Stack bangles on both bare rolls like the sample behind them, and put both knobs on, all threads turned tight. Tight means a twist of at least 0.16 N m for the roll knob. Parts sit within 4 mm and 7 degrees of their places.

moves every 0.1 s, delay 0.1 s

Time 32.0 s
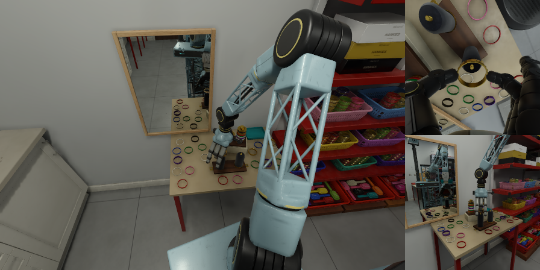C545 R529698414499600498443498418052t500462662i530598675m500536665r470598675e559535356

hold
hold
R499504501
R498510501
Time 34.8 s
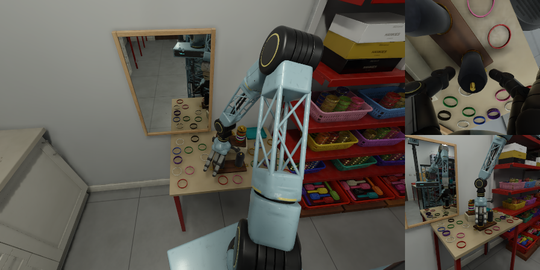C545 R528712414500600499443499418066t500454672i530625657m500543675r470625657e555545367

R481455511t500504493m500496493
R467466517t500505499i500499501m500493499r500499501
R454483515t500500499i500501500m500500499r500501500
R448497507t500502499m500499500
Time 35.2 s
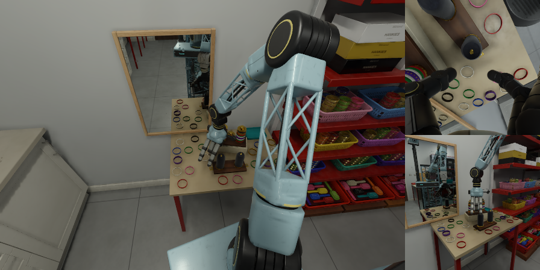C545 R519695419500600499443499418058t500458669i530624657m500539671r470624657e555536358

R447509496t500507499i500496503m500489496r500496503
R449516487t500499499i500499500m500501498r500499500
R453522479t500500499m500500499
R458524473t500504498i500502498m500495499r500502498
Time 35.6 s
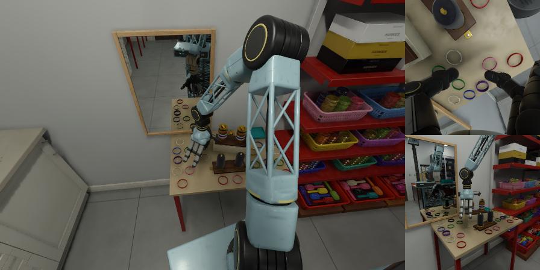C545 R498699417500600499443499418051t500461668i530619662m500535669r470619662e543539363

R462526468t500498500i500506495m500502500r500506495
R465527465t500497499m500504499
R468528464i500505496r500505496
R472528463i500503497r500503497
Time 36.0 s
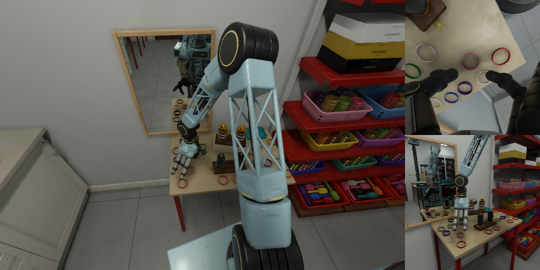C545 R480712402500600499443499418055t500460666i530623658m500538668r470623658e523543366

R476529464
R479528467
R485524475
R491519483
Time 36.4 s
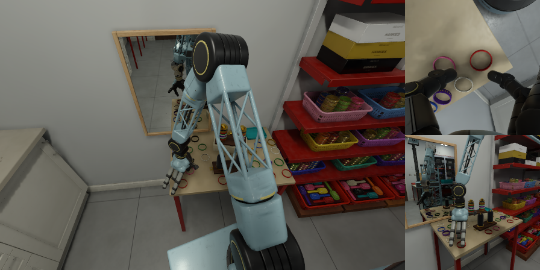C545 R472723389499600499443499418058t500458666i530625657m500539668r470625657e508548366

R497511491
hold
hold
hold
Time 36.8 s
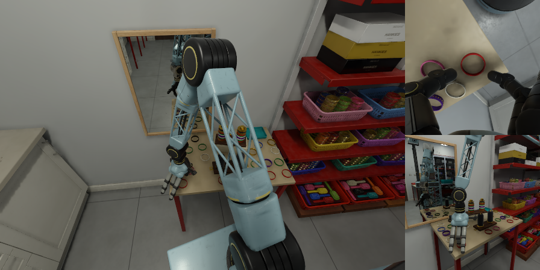C545 R471726387499600499443499418058t500458665i530625657m500539668r470625657e504549366

R500508499
R499516497
R499521498
R499519499
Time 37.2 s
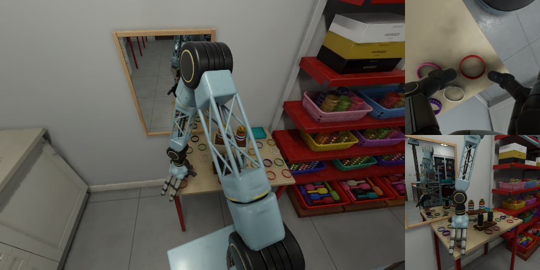C545 R470730386499600499443498418058t500458665i530625657m500539668r470625657e502551368

R501514500
R500509500
hold
Rt500503495m500497495
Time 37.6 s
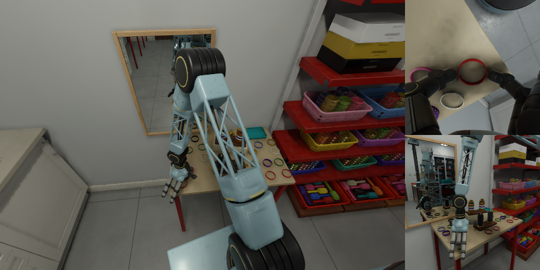C545 R470735386499600499443499418057t500459665i530625657m500539668r470625657e498556370

Rt500505493m500493492
Rm500495493
Rt500503502i500498502m500496502r500498502
Rt500501504i500495504r500495504
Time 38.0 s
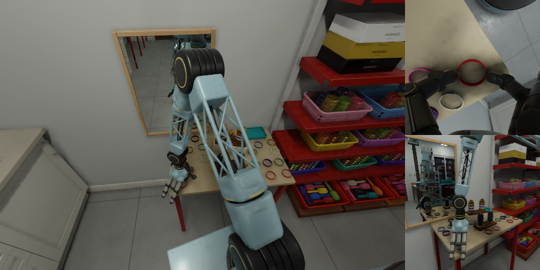C545 R470736386499600499443499418049t500462659i530624657m500535661r470624657e497556370

R500499500t500502502i500494505m500496501r500494505
R500499500i500495504r500495504
R500498500t500503499i500496503r500496503
R500496500t500503498m500497498
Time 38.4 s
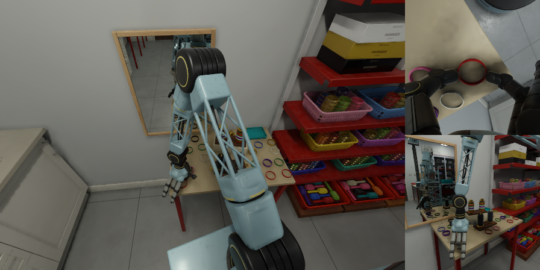C545 R470735386499600499443498418048t500462661i530619662m500534663r470619662e498556370

R500493499
R503488501i500498501m500496498r500498501
R509482504t500503499i500498502m500495498r500498502
R518475509t500504499i500497502m500494498r500497502
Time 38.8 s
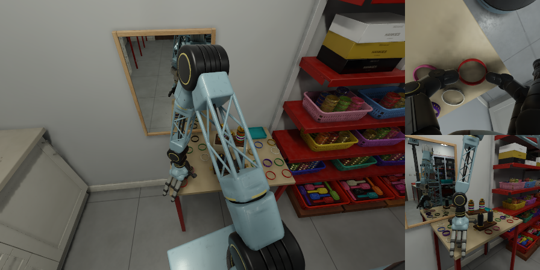C545 R472730387499600499443499418048t500463660i530616664m500534663r470616664e502552368

R528469514i500497502m500493497r500497502
R534466518t500505498i500496503m500492497r500496502
R539466519t500506498m500491497r500497502
R542467520t500507497i500497502
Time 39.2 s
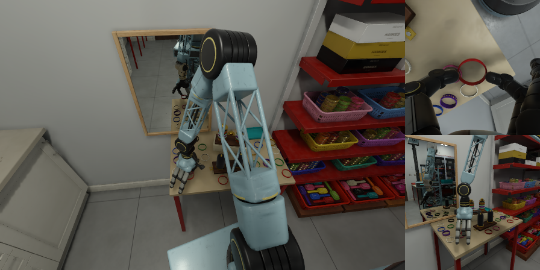C545 R485717393499600499443499418048t500463661i530612667m500534663r470611667e521542365

R543467521i500497502m500490496r500498502
R544468522t500508497i500497502m500489496r500497502e547483485
R544470523e543485484
R545472523t500509496i500497502m500487495r500497502
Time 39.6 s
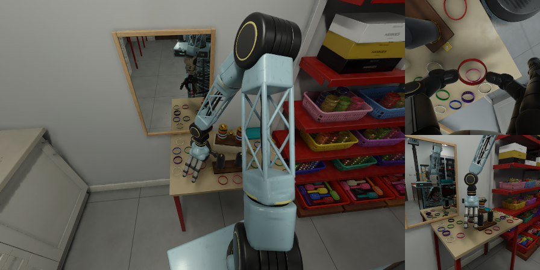C545 R501705401499600499443499418048t500463661i530609669m500534663r470609668e536537361

R546474522i500497502m500486495r500497502
R546478522
R545485522t500510496i500496502m500484494r500497502
R537497518t500511496r500496502
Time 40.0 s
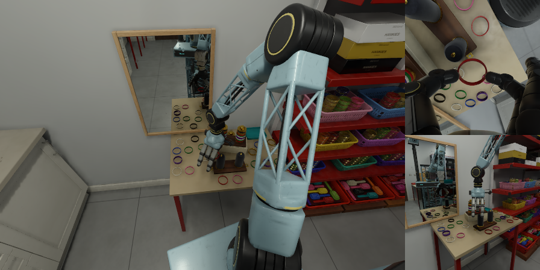C545 R520695410499600499443499418048t500463660i530606671m500534663r470606670e553532354

R524510512i500496502m500483493r500496502
R511514506500500500500t500512495m500482493r500496502
R503509503t500513495i500497502m500481493
Ri500497502m500480492r500497502
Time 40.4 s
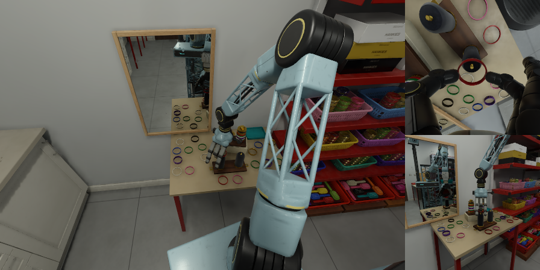C545 R529698414499600498443498418048t500463660i530602673m500534663r470602673e561535356

hold
Rt500514494i500497501m500479491r500497502
hold
Rt500515494i500497501m500477491r500497501
R500504500
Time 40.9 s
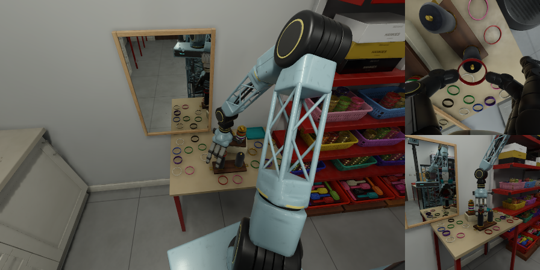C545 R528698414499600499443499418048t500463661i530598675m500534662r470598675e560536356

R500509499i500497501r500497501
R500516500
R500521500
R500528500
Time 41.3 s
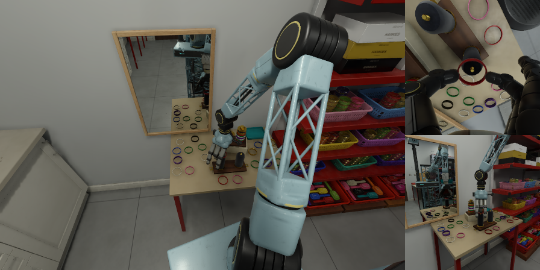C545 R528702414499600499443499418048t500463661i530595676m500534663r470596676e560537359

R500532499
R500534499
R500533499
R500531500
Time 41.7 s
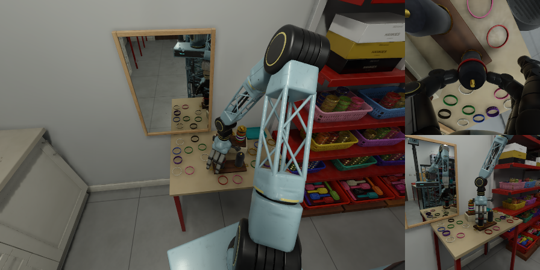C545 R528714414499600498443498418048t500463661i530594676m500534663r470595676e558545367

R500528500t500512495m500483494
R500522499t500504498m500494498
R500515499t500500501m500500501
R500507500t500499500m500501501
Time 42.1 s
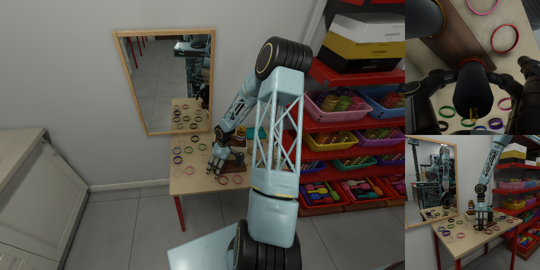C545 R529726414499600498443498418048t500463661i530594676m500534663r470595676e555553374

R500502500t500499501m500501502
R500500500t500499502m500502503
Rt500495507i500502499m500504506r500502499
Rt500495508m500504507
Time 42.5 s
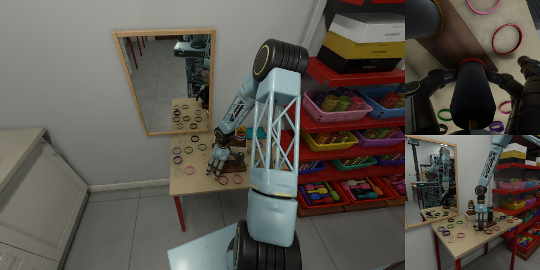C545 R528728414499600499443498418052t500461662i530595676m500536665r470595676e554554375

Rt500496506m500503506
Rt500500502i500506497m500501502r500506497
R500498500t500499501i500517491m500501500r500515492
R500488500500501500500t500501499i500520489r500517490
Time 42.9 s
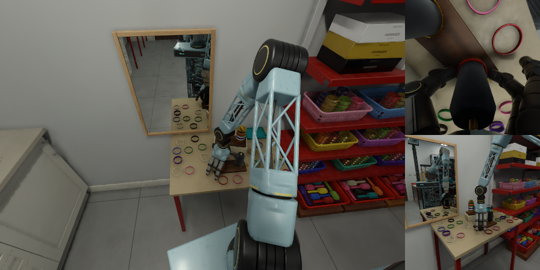C545 R528728414499600499443499418060t500456670i530602672m500540672r470602673e554554375

R500475500500502500500t500501498i500515490r500516489
R500461500500504500500t500500499i500513490m500501500r500514489
R500453500500506500500r500511492
R502448499500508500500i500507494
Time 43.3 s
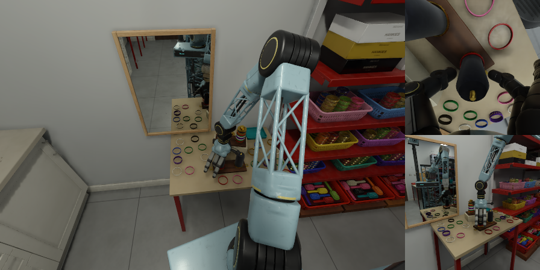C545 R528716414499600499439499420061t500457669i530619661m500541671r470619661e556548369

R506448497499508500500t500501497m500499497r500503497
R515457489499508500500t500502499i500501499m500498499r500500499
R523472479499507500500t500506498i500497503m500492498r500496503
R521500469499507501500t500501499i500501500m500499500r500501499
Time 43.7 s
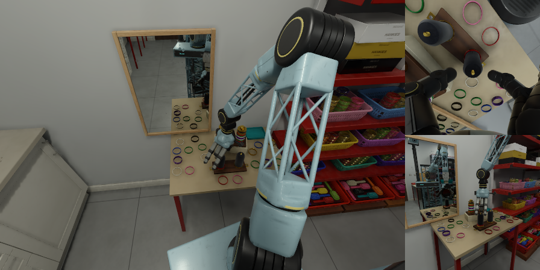C545 R533697411500600499431499428059t500458668i530624657m500540670r470623658e559534355

R512526466500508501500t500503500i500498502m500495499r500499501
R501543469499508500500t500505499i500493506m500491497r500496504
R493546474500507499500t500498499i500501499m500503498r500502499
R489545478500507499500t500499499i500502498m500502499r500501499
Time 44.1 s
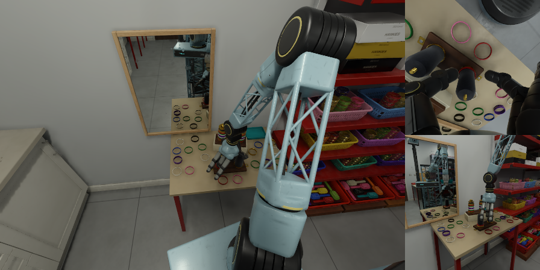C545 R536708398498600499423498436046t500463666i530620661m500532668r470621660e559533354

R488542482500506499500t500496499i500505495m500508500r500503497
R491534488500504500500t500497500m500504500
R494524494500503500500
R498512497
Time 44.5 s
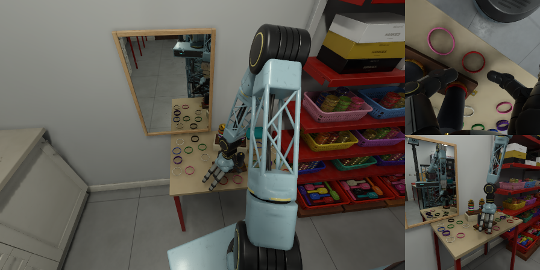C545 R532725392499600499418498442057t500459665i530624657m500539667r470624657e546544368

R499505499
hold
hold
hold
hold
